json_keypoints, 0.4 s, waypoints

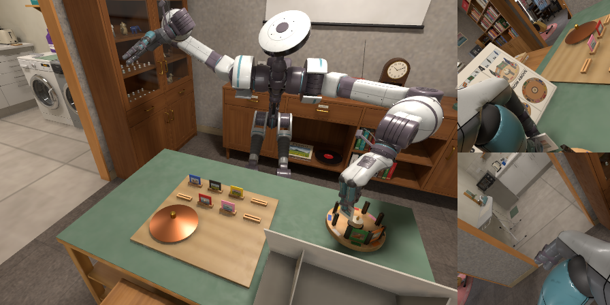R 490 -608 462, 86 -35 -37, -49 -78 -40, 119, tips 21 -14 152, 30 130 154, 6 130 155. L 884 240 132, 17 0 -99, -68 72 -11, 0, tips 21 -47 153, 25 -65 155, 9 -56 78. Base. Camera 1464 -16 648, -83 -16 -53, -19 98 0
{"right": {"points": [386.3, -566.2, 506.0, 523.5, -554.3, 489.8, 455.9, -662.3, 434.2], "thumb": [21.3, -13.6, 151.9], "index": [29.9, 129.6, 153.6], "middle": [5.7, 130.2, 154.5]}, "left": {"points": [864.2, 239.4, 250.0, 877.4, 247.2, 130.6, 891.1, 232.8, 132.8], "thumb": [21.4, -46.9, 152.8], "index": [25.5, -65.1, 155.3], "middle": [8.7, -56.2, 78.4]}, "base": [0.0, 0.0, 0.000]}

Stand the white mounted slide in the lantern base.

{"right": {"points": [386.2, -565.9, 506.1, 523.4, -554.1, 490.0, 455.9, -662.1, 434.4]}, "left": {"points": [862.0, 240.9, 243.6, 877.2, 247.0, 124.3, 891.3, 233.1, 127.1], "thumb": [22.4, -55.2, 150.3], "index": [26.4, -56.9, 152.5], "middle": [8.8, -56.2, 78.3]}, "base": [-0.1, 0.4, 0.000]}
